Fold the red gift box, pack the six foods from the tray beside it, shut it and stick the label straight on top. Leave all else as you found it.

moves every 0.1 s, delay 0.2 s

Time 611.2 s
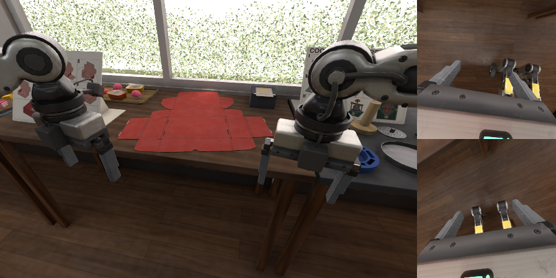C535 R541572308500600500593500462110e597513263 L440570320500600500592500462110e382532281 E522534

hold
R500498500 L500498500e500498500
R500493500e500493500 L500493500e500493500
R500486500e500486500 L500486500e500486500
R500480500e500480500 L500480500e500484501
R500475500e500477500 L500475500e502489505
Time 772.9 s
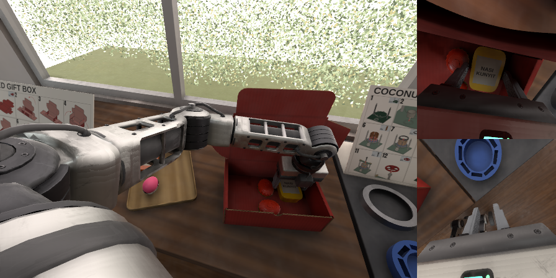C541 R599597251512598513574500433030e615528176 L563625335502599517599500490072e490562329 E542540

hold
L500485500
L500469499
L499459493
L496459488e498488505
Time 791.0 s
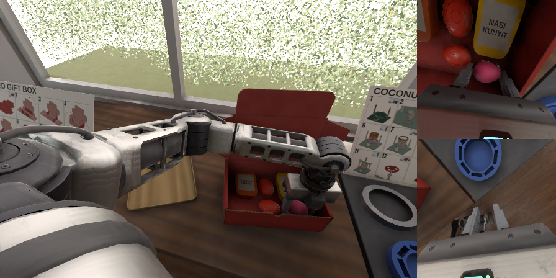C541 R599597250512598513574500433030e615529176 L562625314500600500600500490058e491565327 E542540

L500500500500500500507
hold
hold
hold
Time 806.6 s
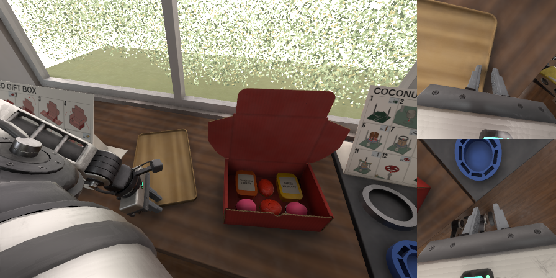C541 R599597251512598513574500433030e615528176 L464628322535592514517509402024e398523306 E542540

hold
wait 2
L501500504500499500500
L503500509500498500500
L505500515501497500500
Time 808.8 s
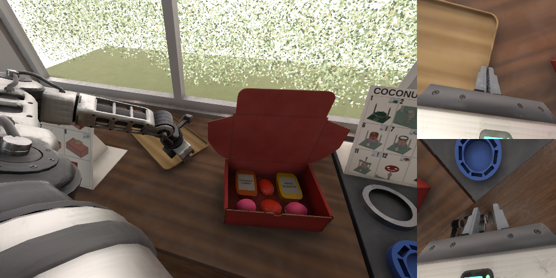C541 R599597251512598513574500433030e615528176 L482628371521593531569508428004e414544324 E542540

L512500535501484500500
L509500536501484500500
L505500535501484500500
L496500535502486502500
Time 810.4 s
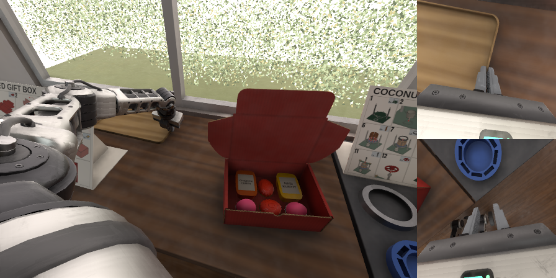C541 R599597251512598513574500433030e615528176 L457628414492591541594520473004e429552333 E542540

L480501507
L486501505500499501500
L489501504
L494501502
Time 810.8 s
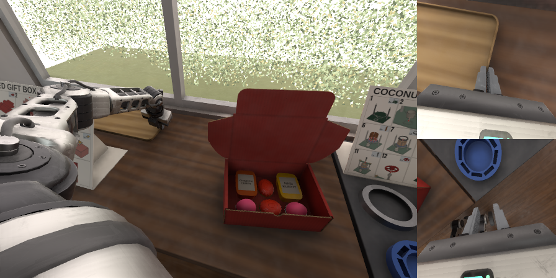C541 R599597251512598513574500433030e615528176 L446628418491591541594522473005e428552332 E542540

L497501501
hold
hold
hold
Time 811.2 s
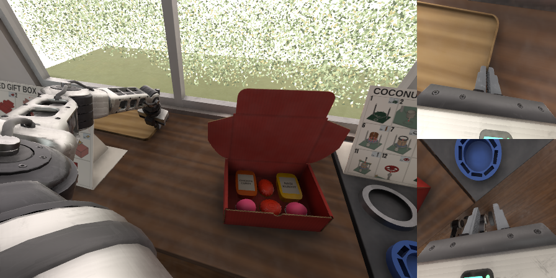C541 R599597251512598513574500433030e615528176 L443628419491591541594522474005e428552332 E542540

hold
hold
L500501500500500501517
hold
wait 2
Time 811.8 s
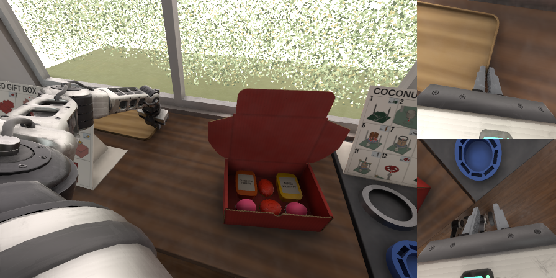C541 R599597251512598513574500433030e615528176 L443628419490591541594522474021e428552332 E542540

L500490497
L499474492
L503467484500501499503
L512474473498503499500
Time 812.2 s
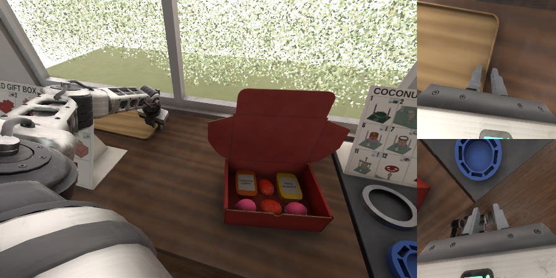C541 R599597250512598513574500433030e615528176 L443627418490591541594523474022e427551331 E542540

L520484464496504499500
L525490458496505499500
L527493455495506499500
L528493454495506499500
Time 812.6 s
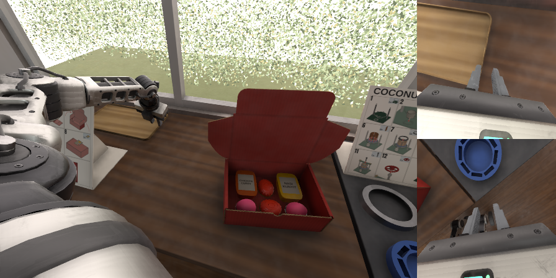C541 R599597251512598513574500433030e615528176 L447616407492592540593521470025e416543327 E542540

L528493454495506499503
L529493454495506499500
L529492454495505498500
L530492455495505498500
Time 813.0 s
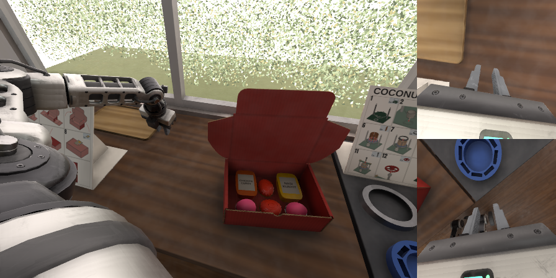C541 R599597251512598513574500433030e615528176 L459612388496594535590518461028e410538322 E542540

L531492456495506499500
L533492457495507499500
L535491459495506498503
L536491460495506498500
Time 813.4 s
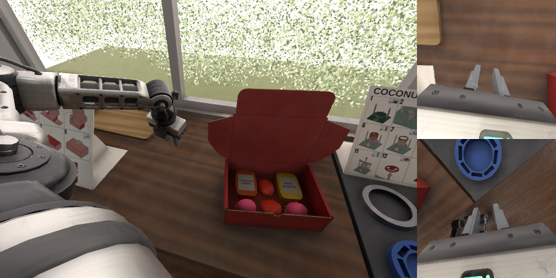C541 R599597251512598513574500433030e615528176 L471608368500596529587514453028e409537321 E542540

L538490462495506498500
L539490464496506498500e521510516
L540489466496506498500e526509518
L540489466496506498500
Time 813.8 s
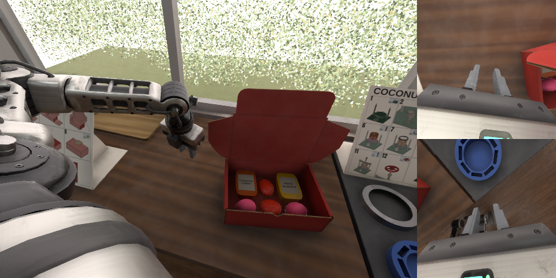C541 R599597251512598513574500433030e615528176 L486604351505597522582508444031e414540325 E542540

L538490468496506498500
L533491472497505498500
L526493478497504499500
L518495485498502499500
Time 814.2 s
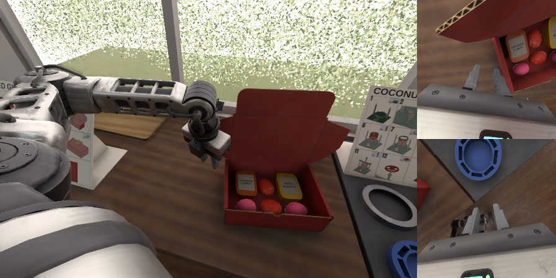C541 R599597251512598513574500433030e615528176 L503599336509598516577503436031e426545332 E542540

L510498492499501499500
L504499497
hold
hold
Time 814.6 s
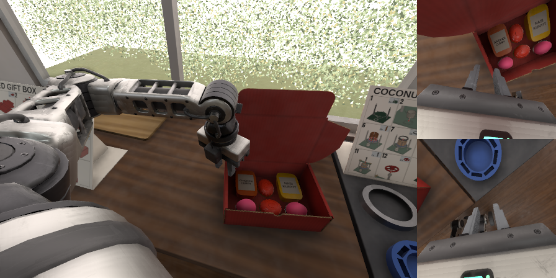C541 R599597251512598513574500433030e615528176 L512597329512598513575500434031e434547336 E542540

hold
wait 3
B500500503
B499500512
B498500525
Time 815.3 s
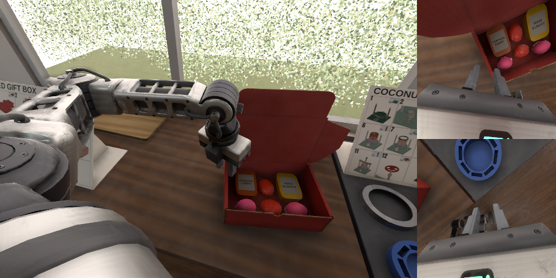C541 R599597251512598513574500433030e615528176 L512597329512598513575500433031e435547336 E542540

B497500539
R499500501 L499500500 B496500551
B496500560
L499500500 B495500567
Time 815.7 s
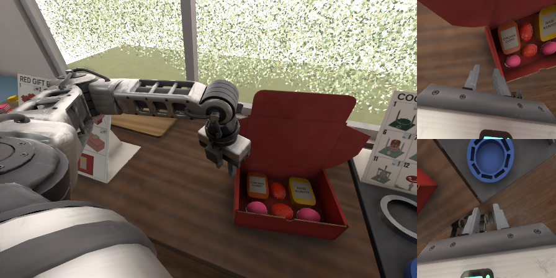C541 R599597251511598513574500433030e614528174 L512597329512598513575500433031e437547337 E542540

B495499572
R500500500 B494499575
B494500575
B495500573
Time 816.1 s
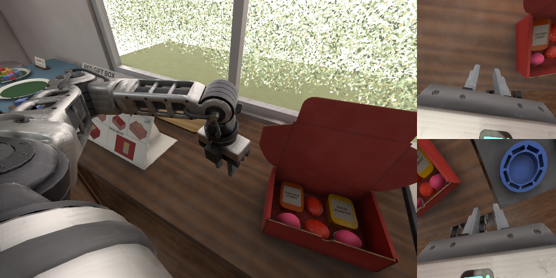C541 R599597251512598513574500433030e614528173 L511597329512598513575500433031e438547337 E542540

B495500568
B496499561
B496500552
B497500541
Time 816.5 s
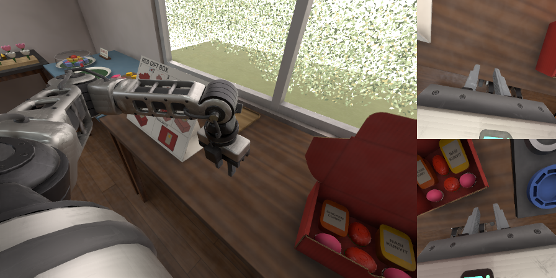C541 R599597251511598513574500433030e614528174 L511597329512598513575500433031e437547337 E542540

B498500529
L501500500 B499500515
R501500499 L502500500
hold
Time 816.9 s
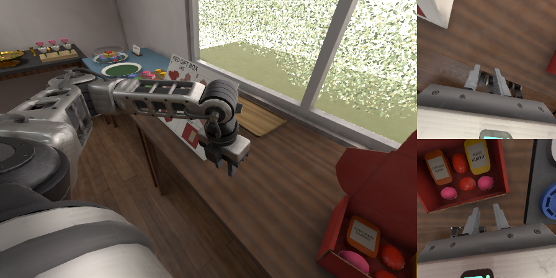C541 R599597251512598513574500433030e615528176 L512597329512598513575500433031e435547336 E542540

L500500500
hold
hold
L500500500 E492500
E471501
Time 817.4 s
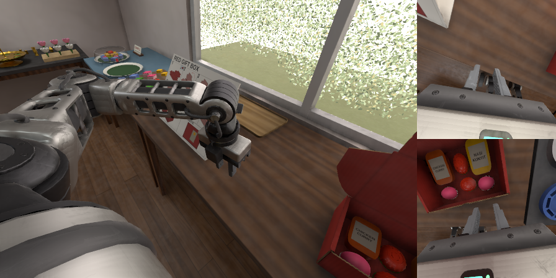C541 R599597251512598513574500433030e615528176 L512597329512598513575500433031e435547336 E542540

E439504
E405506
E378508
E363508
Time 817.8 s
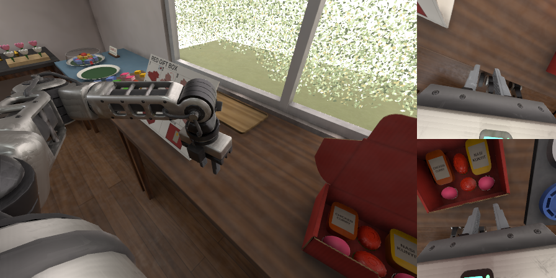C541 R595597266509598515584500445030e622528194 L496597330510598515584500446031e419547325 E533541

E362508
E376507
E402506
E438504
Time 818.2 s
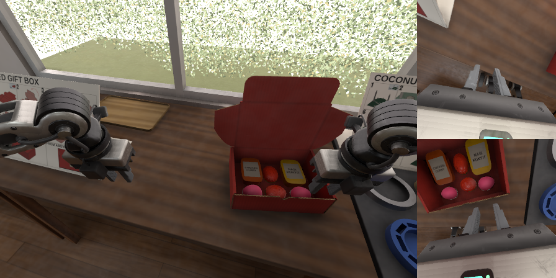C543 R559596311500598518600500499030e620527266 L442596312500598518600500500031e379546266 E500543

hold
hold
hold
hold
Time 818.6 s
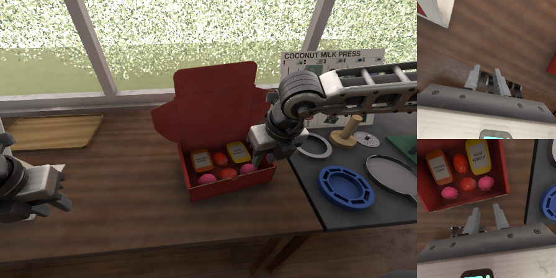C544 R534596325495598517596500527030e605527298 L421596293495598517596500527031e374546232 E484544

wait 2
R501496504498507502500 L503498511500494496500
R501493508497514503500 L506497522500487492500
R501492510496517504500 L507496527500484491500
R501491509496517504500 L507496527500484491500
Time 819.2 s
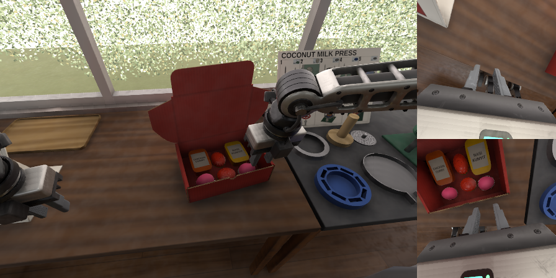C544 R534595325494599516597502523030e605527298 L421595294497599517595498531031e374546232 E484544

R501491509497517504500 L507496526500485491500
R501491510497517503500 L507496526500485491500
R501490511496517503500 L507495527500485491500
R501490511496517503500 L507495527499485491500
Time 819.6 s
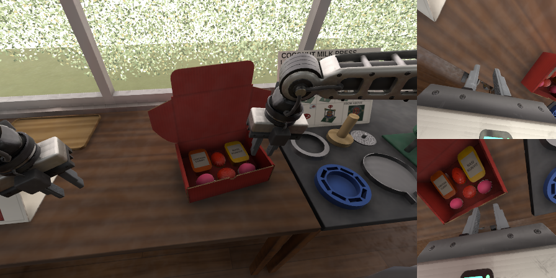C544 R534591329492599512600508498030e605526298 L424594306506598516584486552031e377548240 E484544

R502490511496516503500 L507496526498485491500
R502489512496516503500 L507496526498485491503
R502488513496517503500 L507496526498485491500
R501488513496517503500e497494502 L507496526497485490500
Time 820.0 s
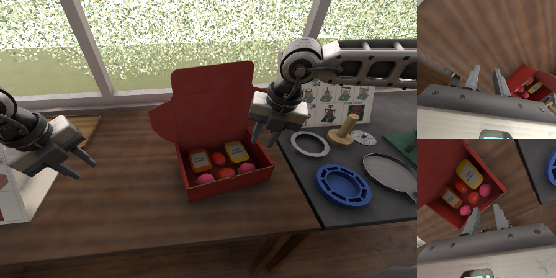C544 R535587334490599509595512472030e605525298 L427592317516597517567477570031e380550248 E484544

R502487514495517502500e496493503 L508495526497485490500
R502486515495517502500e496494503 L508495526497485491500
R502486516496517502500 L510495525496485491500
R502485517496516502500 L511494523496486491500
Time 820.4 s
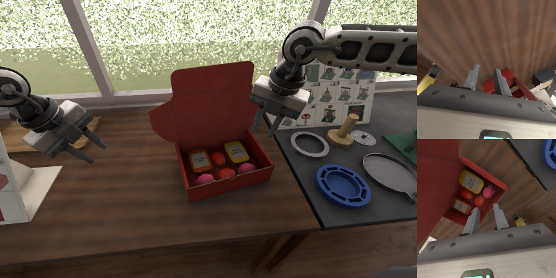C544 R536582340488599505584513448030e603524299 L431590329526595517546472585034e385551255 E484544

R503483519495516502500 L512493521495486491500
R503481521495517502503 L512493519495486491500
R503478524495517501500 L514492517495486491500
R504476527495517501500 L515492515494486491500
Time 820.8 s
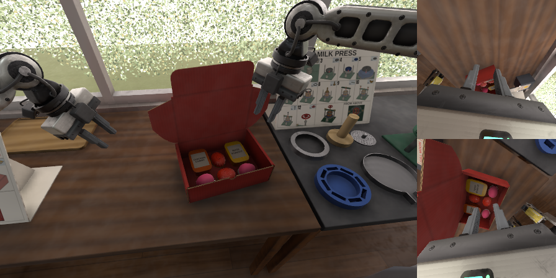C544 R537575347486599501568511428030e601521301 L435588339535592517522474594034e391552263 E484544

R505472532495516501500 L516491513493486491500
R507470537495515501500 L518491511493486491500
R510473540496513500500 L518491509494487491500
R514481541497512500500 L519491508493487491500
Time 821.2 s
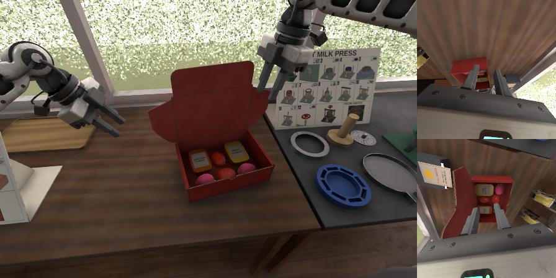C544 R539564359483599497548505412033e594518306 L442584345544588517499482598034e397551269 E484544

R520502536498509500500 L521490507492487491500
R526523528499505500500 L520489505493488491500
R526533517 L514493502496492494500
R521533508 L505498500498497498500
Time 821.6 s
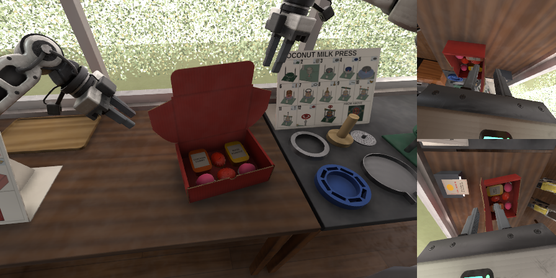C544 R545557376481598494532500405033e580516313 L450580349552584517477495597034e401551273 E484544

R514526503
R509518502
R504509501
R502503500
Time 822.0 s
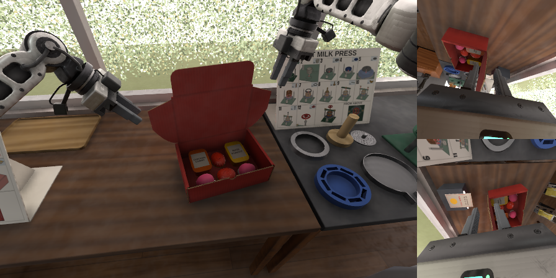C544 R553570381481598494530500405033e581522314 L454578349555582517470500595034e402551273 E484544

hold
hold
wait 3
R491507496501501496497 L508507503499501504497
R483515492502501492494e503497498 L516514506498501508494
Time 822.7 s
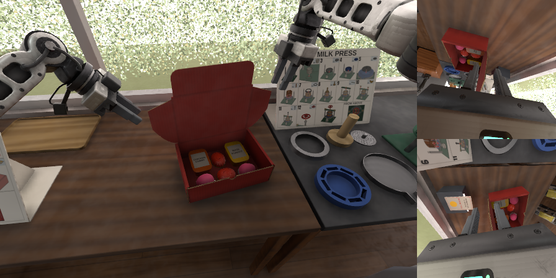C544 R555572381482598495530500405033e581523314 L454578349555582517470500595034e402551273 E484544

R480518491503501491500e501496499 L520517506497501509500
R481515491503501492500 L517516505498501508500
R488509494 L510510503499500505500
R496503498
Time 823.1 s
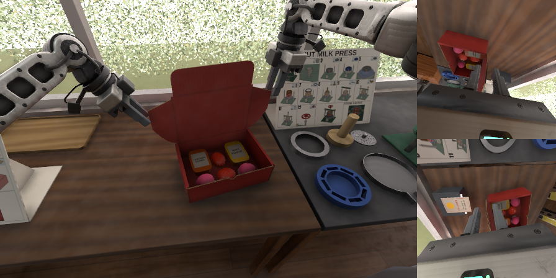C544 R549577378491600497529500404027e582522313 L459583351547587514472500596028e408550277 E484544

R500501499
R500500500500500500491 L500500500500501500491
R500500500
L500500500500500500500
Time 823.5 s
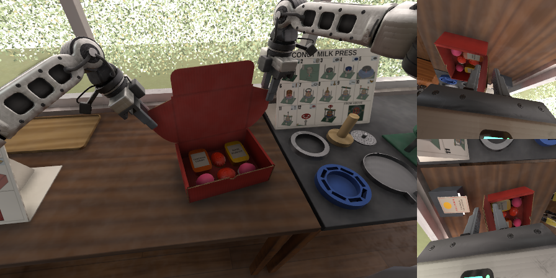C544 R546580377495600499528500404027e582522313 L462585352544589513472500596028e410549279 E484544

hold
L500500500
R500500500500500500481 L500500500500500500481
hold
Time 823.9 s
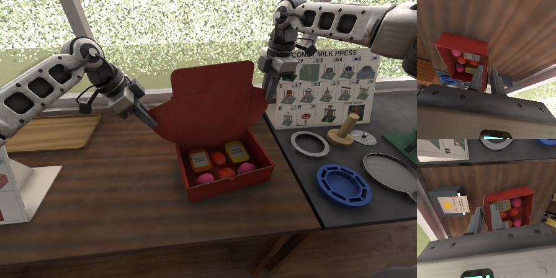C544 R546580377495600499528500404018e582522313 L462585352544589513472500596019e411549279 E484544

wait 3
L500500501
hold
hold
L500500501
hold
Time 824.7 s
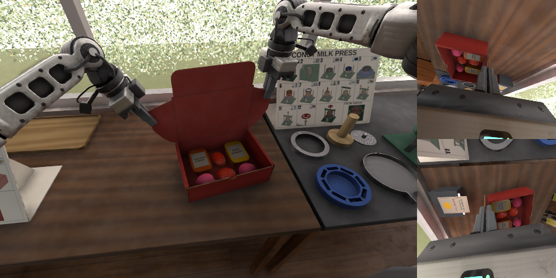C544 R546580377495600499528500404002e582522313 L462585352544589513472500596002e411549279 E484544

hold
R500500497500507500500 L503500497500492500500
R500500493500515500500 L505500494500484500500
R499500492500518500500 L507500492500482500500
R498500492500519500500 L508500492500482500500
R498500492500519500500 L508499492500481499500
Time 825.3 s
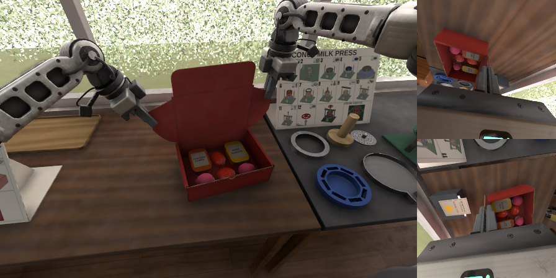C544 R546580375495600499517500402002e584522312 L462585351542589518461500592002e408550278 E484544

R498500492500518500500 L508499492500482499500
R497500492500518500500 L508499492500482499500
R497500491500519500500 L509500492500482499500
R497500491500519501500 L510500493501482500500
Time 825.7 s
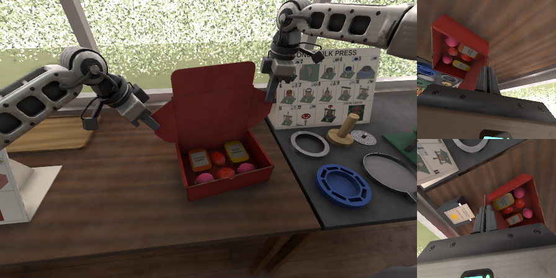C544 R546580372495600501490500400002e588521310 L464585347535589529438500578002e404552274 E484544

R496501491501519501500 L511500493501482500500
R495501491501519501500 L511500494502482499500
R495501491502518501500 L511501494502482499500
R495501491502518501500e506494495 L511501494502482499500
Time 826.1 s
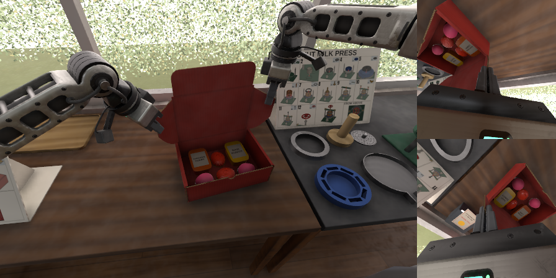C544 R546580368495600503463501407002e591520308 L467585344526589538418499558002e403553274 E484544

R495501491501518501500e506496495 L512501494502482500500
R495501492502518502500e506499496 L512501495502483499500
R495502491502518502500e507500495 L512502495503483499500
R494502491503518503500e508500494 L512502495504483499500
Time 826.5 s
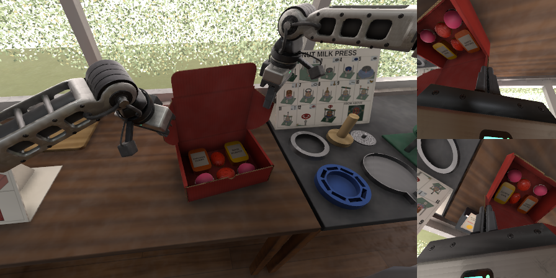C544 R544580364495600507439502421002e594519306 L471586342514587547406497533002e406554275 E484544

R494503492504518504500e508500494 L512503496505483499500
R494503492504518504500 L512503497505483498500
R494503492504518504500 L513504497505483498500
R494504492504518505500 L513504497505483498500e518501508
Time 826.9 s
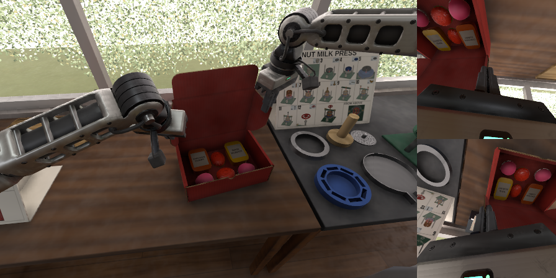C544 R542581361494599513420503440002e597519304 L476587340501584554400497507002e412556278 E484544

R494504492504517505500 L512504497506484498500e517495509
R495505492505515505500 L511505496507485499500e516492509
R497506491507513505500 L511507494508488500500e514492508
R501510489511508505500 L508510492512493502500e509494505
